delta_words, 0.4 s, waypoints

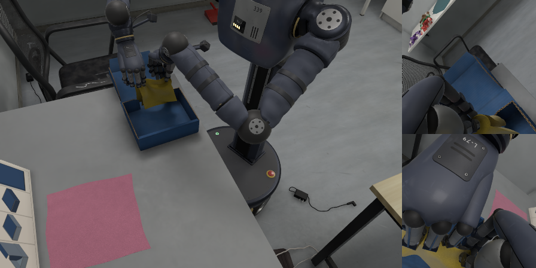R -164 683 780, 5 100 2, 37 0 -93, 0, tips 16 39 123, 22 51 126, 4 50 125, -13 47 121, -28 49 110. L -84 684 816, -8 100 -2, 37 2 -93, 0, tips 16 -38 125, 18 -53 126, 3 -50 126, -13 -47 121, -28 -49 109. Base. Camera 1633, 4 77 64, 100 -6 0

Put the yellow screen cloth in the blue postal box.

R right 31 down 86 near 66 tipnear 14 tipright 6t501518493i497486494m500494497r500500500l500500500 L right 31 down 86 near 67 tipnear 14 tipright 6t502477490i501516494m501507496r500500500l500500500 B500500500
